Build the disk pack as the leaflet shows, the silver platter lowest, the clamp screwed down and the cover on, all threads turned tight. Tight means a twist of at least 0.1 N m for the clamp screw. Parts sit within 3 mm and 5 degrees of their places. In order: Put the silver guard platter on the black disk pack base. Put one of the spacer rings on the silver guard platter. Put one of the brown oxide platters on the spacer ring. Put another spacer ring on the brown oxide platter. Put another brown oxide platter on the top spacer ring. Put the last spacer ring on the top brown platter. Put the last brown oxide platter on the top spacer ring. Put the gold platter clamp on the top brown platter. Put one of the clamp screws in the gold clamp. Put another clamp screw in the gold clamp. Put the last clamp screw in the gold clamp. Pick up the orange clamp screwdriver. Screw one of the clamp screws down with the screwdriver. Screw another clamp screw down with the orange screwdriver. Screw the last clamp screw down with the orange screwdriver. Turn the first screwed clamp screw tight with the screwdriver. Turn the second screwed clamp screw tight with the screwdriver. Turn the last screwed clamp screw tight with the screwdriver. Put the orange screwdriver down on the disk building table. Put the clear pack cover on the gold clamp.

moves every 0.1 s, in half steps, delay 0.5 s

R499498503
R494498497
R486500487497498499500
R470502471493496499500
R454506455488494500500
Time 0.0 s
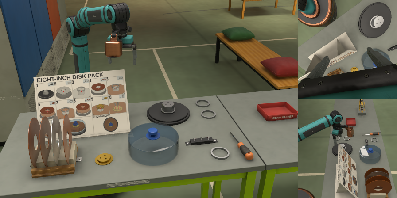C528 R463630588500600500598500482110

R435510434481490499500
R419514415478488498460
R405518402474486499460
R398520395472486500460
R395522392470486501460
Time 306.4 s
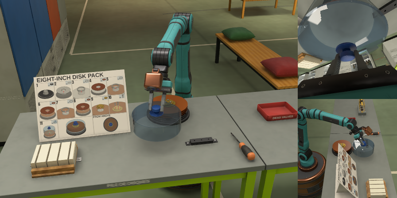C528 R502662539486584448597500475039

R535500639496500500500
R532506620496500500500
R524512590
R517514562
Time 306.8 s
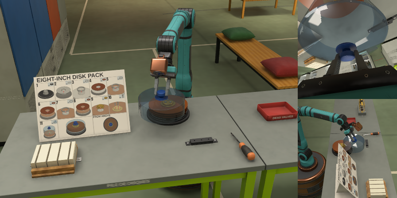C528 R509657566486584447597500475039

R508510534
hold
hold
R501498502498500501500
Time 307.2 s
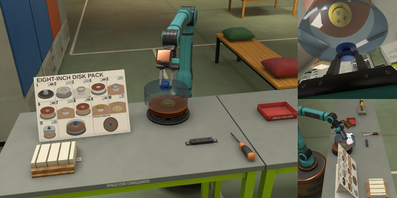C528 R514657585486582445597500475039

R501496502
hold
hold
hold
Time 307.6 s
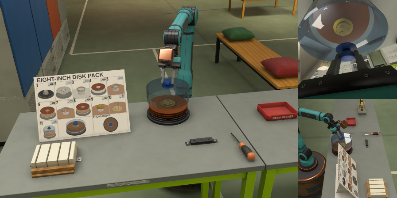C528 R516659591486582445597500475039

R501508502
R502520503
R501536502
R501546502
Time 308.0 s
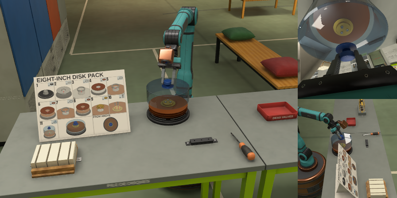C528 R516659590486582445597500475039

R499552503
R499554503
R500552504
R501546502
R501536502
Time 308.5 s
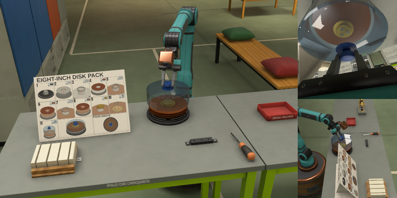C528 R516664590486582445597500475039

R501526502
R501520502
R500516504
hold
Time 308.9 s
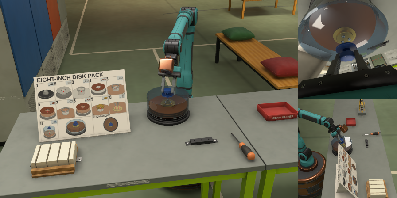C528 R516674591486582445597500475039

hold
R501498502
hold
hold
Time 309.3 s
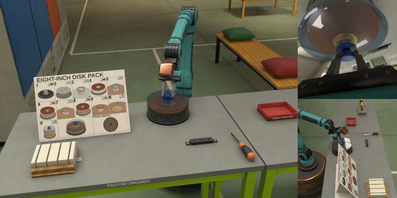C528 R516678590486582445597500475039

hold
R501500502500500500523
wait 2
R498498501
R499496503
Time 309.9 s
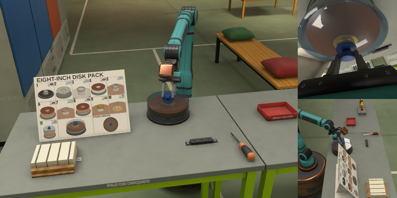C528 R516678591486582445597500475039

R502486508
R505474518
R508450534
R513432550
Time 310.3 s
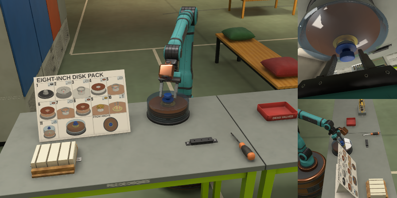C528 R516679590486582445597500475062

R515420563
R517420566
R514434557
R509450541
R507470524
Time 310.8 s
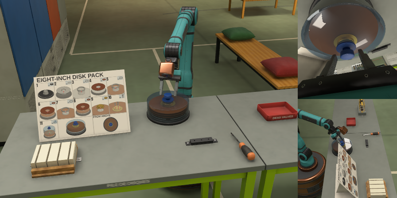C528 R517674593486582445597500475062

hold
hold
hold
hold
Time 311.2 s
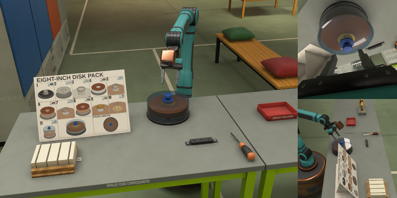C528 R519662603486582444597500475062

hold
hold
hold
hold
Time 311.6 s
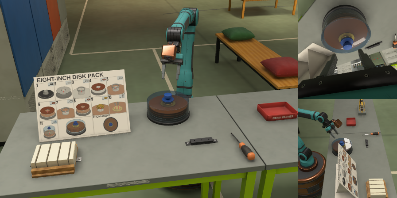C528 R520660605486582445597500475062

hold
hold
hold
hold
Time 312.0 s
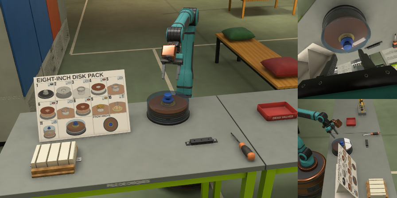C528 R520660605486582445597500475062

hold
hold
hold
hold
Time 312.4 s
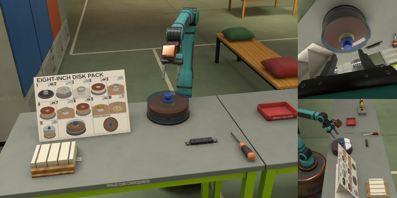C528 R520660605486582445597500475062

done
